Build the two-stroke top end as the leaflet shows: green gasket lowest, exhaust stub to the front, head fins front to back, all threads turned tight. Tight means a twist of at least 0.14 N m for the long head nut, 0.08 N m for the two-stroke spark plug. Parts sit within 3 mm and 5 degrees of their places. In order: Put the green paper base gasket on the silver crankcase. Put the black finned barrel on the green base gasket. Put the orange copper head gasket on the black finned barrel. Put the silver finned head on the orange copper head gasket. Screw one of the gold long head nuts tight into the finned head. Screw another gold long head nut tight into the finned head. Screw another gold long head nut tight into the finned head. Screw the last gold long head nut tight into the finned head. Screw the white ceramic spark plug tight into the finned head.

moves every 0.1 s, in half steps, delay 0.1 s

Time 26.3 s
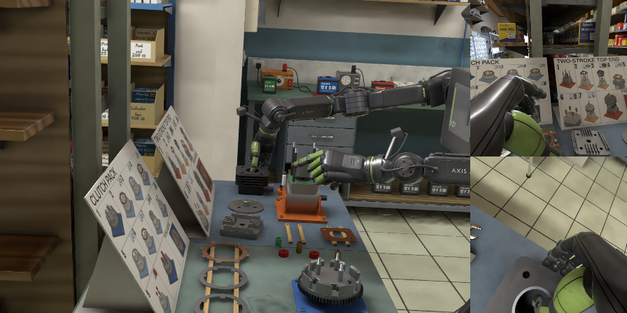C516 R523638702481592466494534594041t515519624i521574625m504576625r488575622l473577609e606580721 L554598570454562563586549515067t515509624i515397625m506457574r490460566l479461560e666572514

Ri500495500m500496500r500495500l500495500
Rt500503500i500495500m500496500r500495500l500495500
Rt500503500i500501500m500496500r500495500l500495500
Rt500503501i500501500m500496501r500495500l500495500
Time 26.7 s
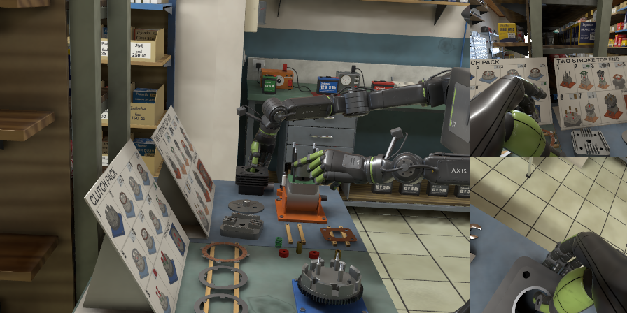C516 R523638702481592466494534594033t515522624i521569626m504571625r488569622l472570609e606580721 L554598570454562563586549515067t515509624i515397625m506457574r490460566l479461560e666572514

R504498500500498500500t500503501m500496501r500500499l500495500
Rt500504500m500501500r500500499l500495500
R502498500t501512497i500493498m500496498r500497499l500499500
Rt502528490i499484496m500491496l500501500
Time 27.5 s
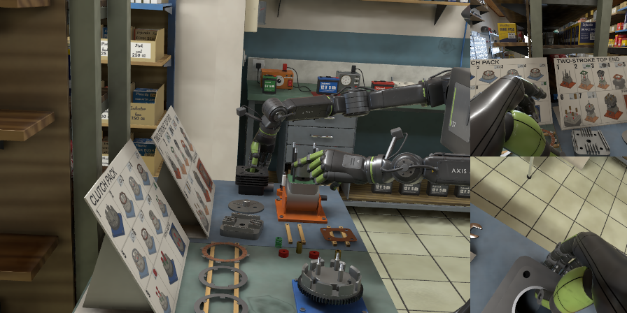C516 R523638702481592466493533594024t515528624i520567625m504568625r488567621l472565609e606580721 L554598570454562563586549515067t515509624i515397625m506457574r490460566l479461560e667572514

hold
hold
R502486502
R502472502
R502452502
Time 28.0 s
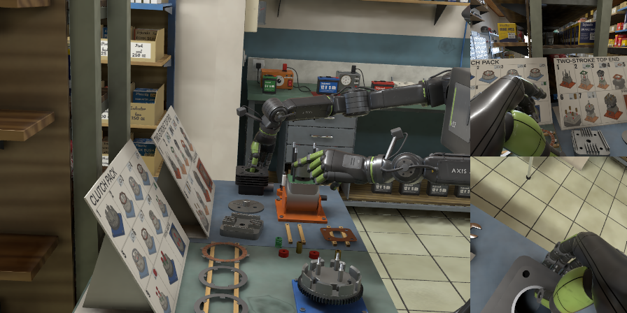C516 R523638702481593467494532594024t516528624i522568625m504568625r488567621l472564609e606580721 L554598570454562563586549515067t515509624i515397625m506457574r490460566l479461560e666572514

R502430502
R504414500
R508398504
R506392504
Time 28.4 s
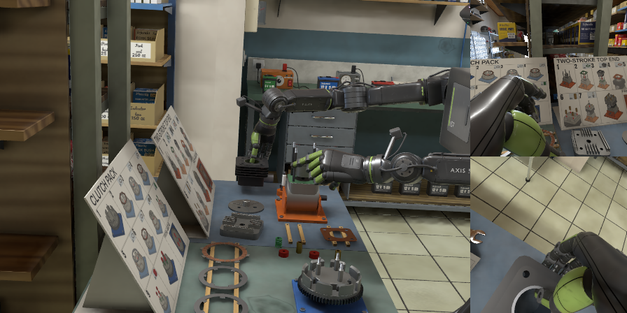C516 R523630702481593467494532595025t516528624i522568625m504568625r488567622l472564609e606575723 L554598570454562563586549515067t515509624i515397625m506457574r490460566l479461560e667572513

R504396502
R504402502
R504402502
R506402502494500502500
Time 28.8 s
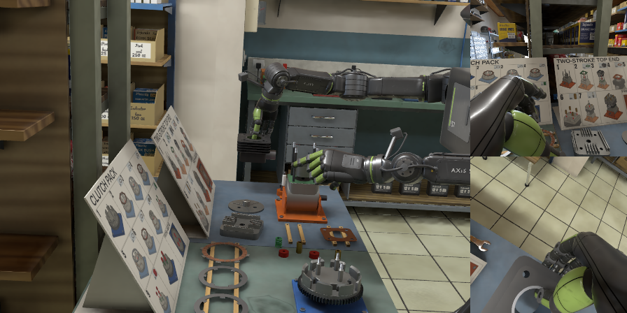C516 R523608702481593468494532595025t516528624i522568625m504568625r488567622l472564609e605566724 L554598570454562563586549515067t515509624i515397625m506457574r490460566l479461560e667572513

R508402500e496462484
R516404494e496458484
R526410482
R540422468
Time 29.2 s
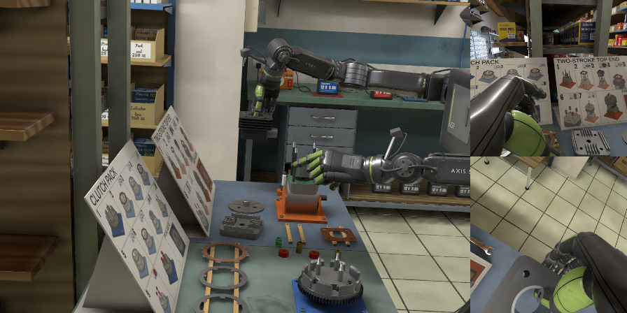C516 R524590701481592467494533594025t516528624i522568625m504569626r488567622l472564609e604557722 L554598570454562563586549515067t515509624i515397625m506457574r490460566l479461560e667572513

R554444456e508476512
R564464450496502500500e508482516
R566476448e510478518
R568488446e510478516
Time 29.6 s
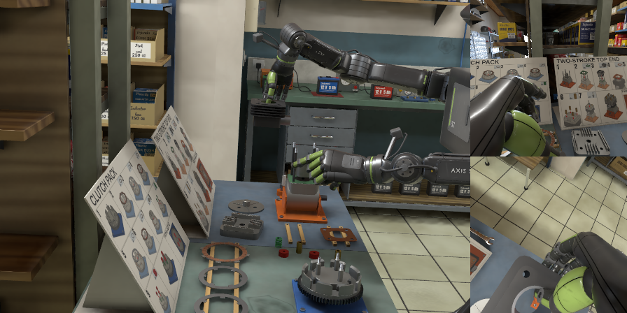C516 R532580693480592467493532594025t516528624i522568625m504568626r488567622l472564609e605552724 L554598570454562563586549515067t515509624i515397625m506457574r490460566l479461560e667572513

R568488446494500500500e508470510
R568492444e508466504
R568488444e508462498
R568488444e508460494
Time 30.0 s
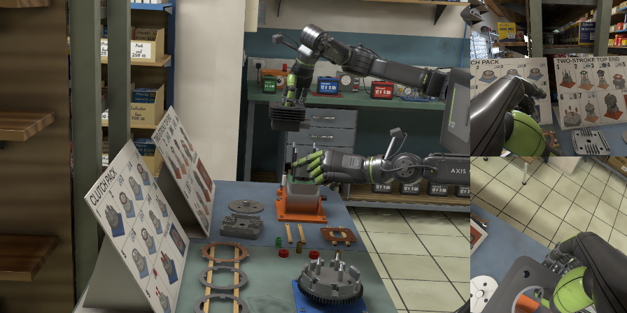C516 R547579679480592467494532594025t516528624i522568625m504568626r488567622l472564609e607546726 L554598570454562563586549515067t515509624i515397625m506457574r490460566l479461560e667572513

R566488444e508456488
R566490444t503539481m500484493e508454482
R566490446e510452480
R558490454e512456482
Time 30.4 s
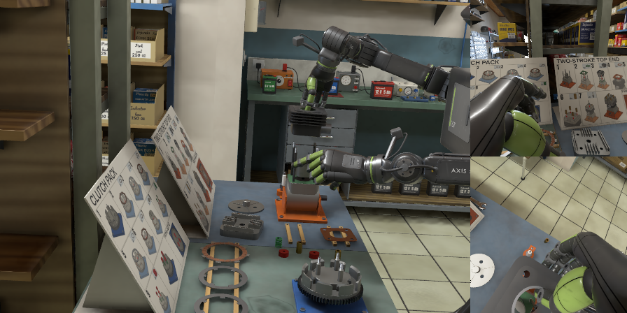C516 R561579666480592467494533594025t516528624i522568625m504568626r488567622l472564609e609537724 L554598570454562563586549515067t515509624i515397625m506457574r490460566l479461560e667572513

R546488464e510464482
R528488482i498477492l501498500e506480490
Re504492500 L504496506
hold
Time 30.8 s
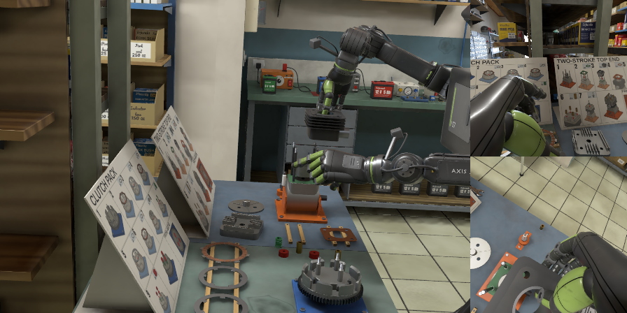C516 R571579658480592467494532594025t515528624i522567625m504568625r488567622l472564609e610529719 L554598570454562563586549515067t515509624i515397625m506457574r490460566l479461560e667572514

R502490506m501483493l500500499
R500490504
R486494504e502496498
R468500504494498500500e502492492
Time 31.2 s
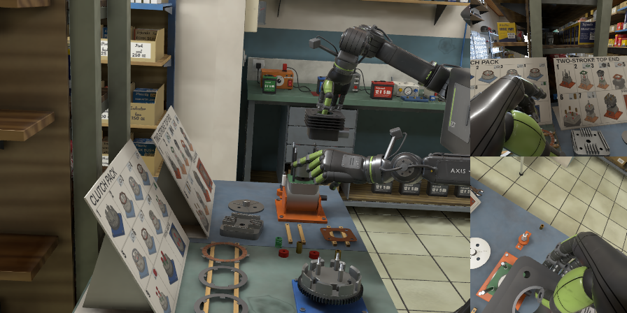C516 R570580658480592467494533594025t515528624i521568625m504568625r488567622l472563609e610529719 L554598571454562563586549515067t515509624i515397625m506457574r490460566l479461560e666573514

R456502506494498498500e498498490
R456504508e492510488
R468508508496500498500e492514492
R484508506e492514496
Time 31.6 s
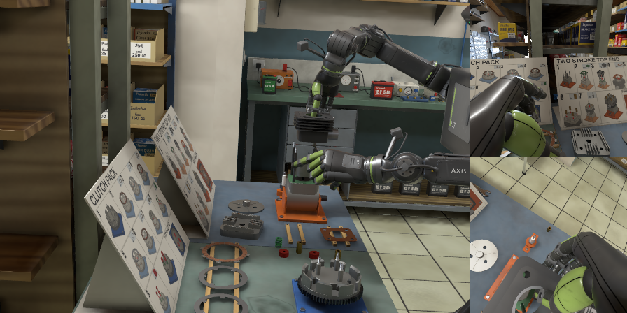C516 R561582658482592466494534594025t515528624i521568625m504568625r488567622l472563608e610529716 L554598570454562563586549515067t515509624i515397625m506457574r490460566l479461560e667573514

R496498504e496508500
Re500502502
R506488504494500502500
hold
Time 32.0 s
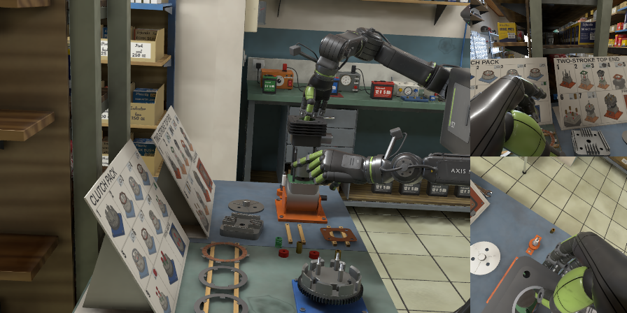C516 R558585659483592466494534594025t515528624i521568625m504568625r488567622l473563608e609531716 L554598570454562563586549515067t515509624i515397625m506457574r490460566l479461560e667573514

R504490504494500500500
hold
R504494502
R504496502496500498500
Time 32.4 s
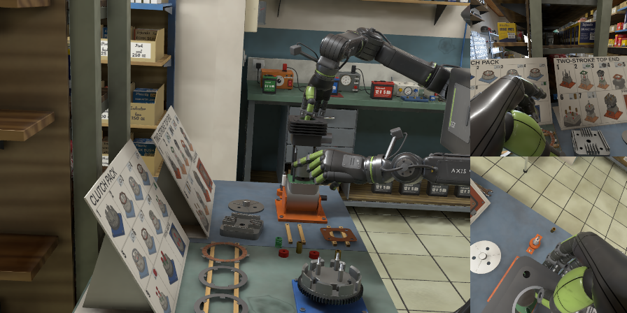C516 R558585659483592465494535594025t515528624i521568625m504568625r488567622l473563608e609531716 L554598570454562563586549515067t515509624i515397625m506457574r490460566l479461560e667573514

R504498502
hold
R504492502
R506492502
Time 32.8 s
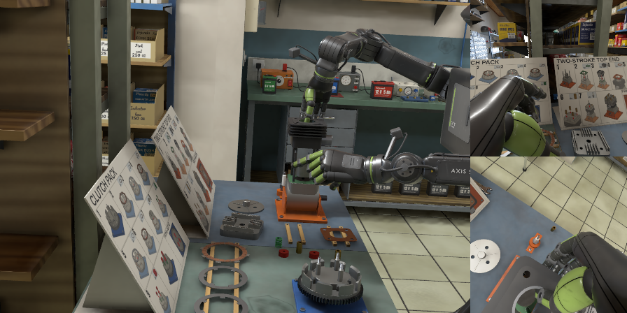C516 R558586658484592465494535594025t515528624i521568625m504568625r488567622l473563608e608532716 L554598570454562563586549515067t515509624i515397625m506457574r490460566l479461560e667573514

hold
R506492506
hold
R502492506
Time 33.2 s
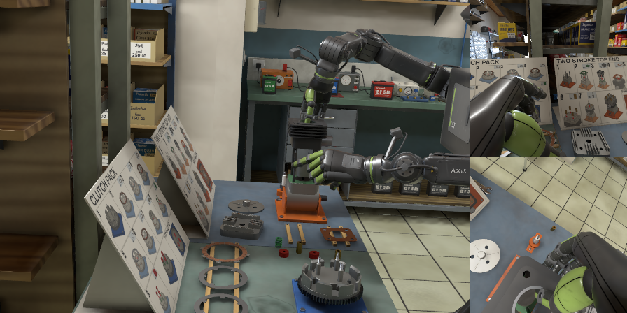C516 R559587658483592465494535594025t515528624i521568625m504568625r488567622l473563608e608532716 L554598570454562563586549515067t515509624i515397625m506457574r490460566l479461560e667573514

hold
R502490504
R504490502
R506492502
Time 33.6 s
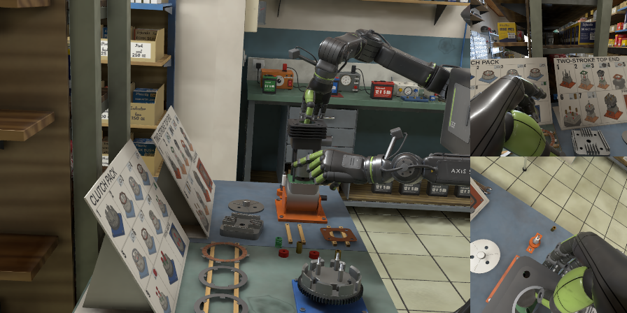C516 R558587659484592465494535594025t515528624i521568625m504568625r488567622l473563608e608533716 L554598570454562563586549515067t515509624i515397625m506457574r490460566l479461560e667573514

R506494502
R504496504
R504496504
R504494504
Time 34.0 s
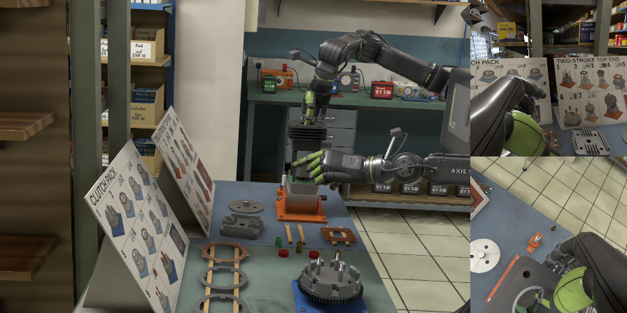C516 R558588658483592465494535594025t515528624i521568625m504568625r488567622l473563608e608533716 L554598570454562563586549515067t515509624i515397625m506457574r490460566l479461560e667573514

R504492504
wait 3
Rr500494499l500499500
hold
R506488504
hold
hold
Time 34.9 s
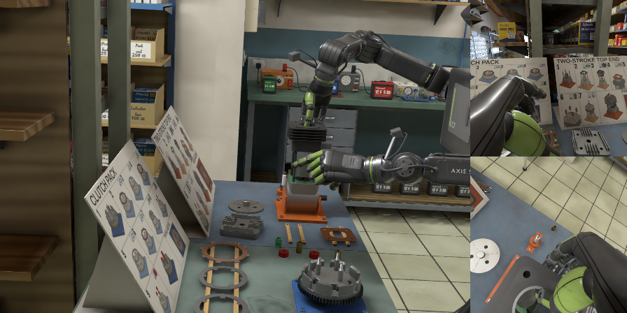C516 R558589658484592465494535594025t515528624i521568625m504568625r487567622l472563608e608533716 L554598570454562563586549515067t515509624i515397625m506457574r490460566l479461560e667573514

Rr501493498
hold
R504492504
R504504504
R504516504
R504522504
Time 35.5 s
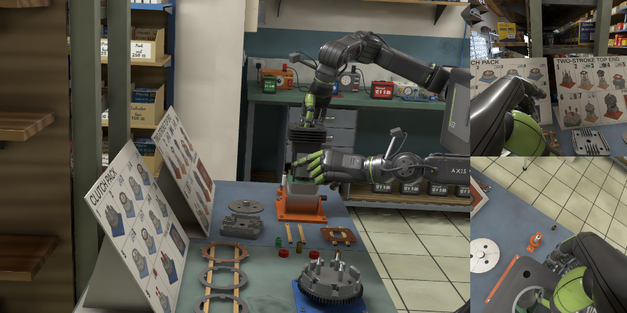C516 R559591658483592465494535594025t515528624i521568625m504568625r487567622l472563608e608534716 L554598570454562563586549515067t515509624i515397625m506457574r490460566l479461560e667573514

R504522504
R504524504
R504524504
R504522504
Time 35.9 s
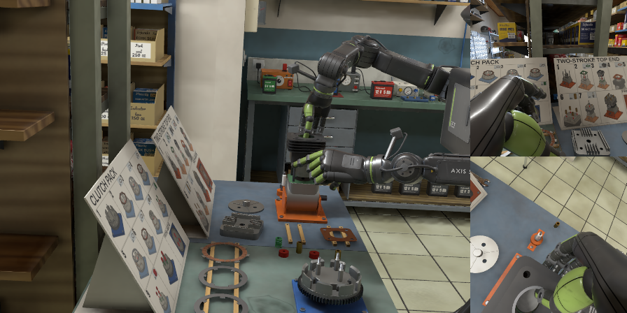C516 R559598658484592465494535593025t515528624i521568625m504568625r487567622l472563608e607537717 L554598570454562563586549515067t515509624i515397625m506457574r490460566l479461560e667573514

R504524504
R504524504
R502522506
R502518504
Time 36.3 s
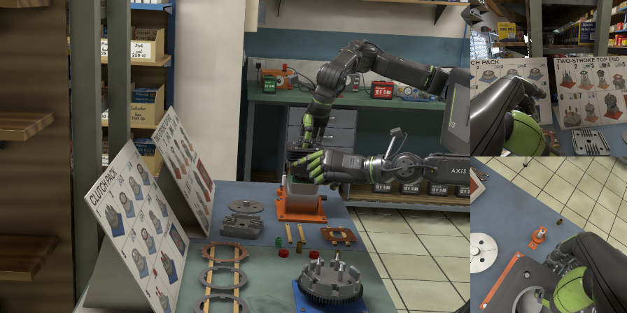C516 R559606658484592465494535593025t515528624i521568625m504568625r487567622l472563609e606541717 L554598570454562563586549515067t515509624i515397625m506457574r490460566l479461560e667573514

R504512504e496504494
R504506506
R502500504
hold
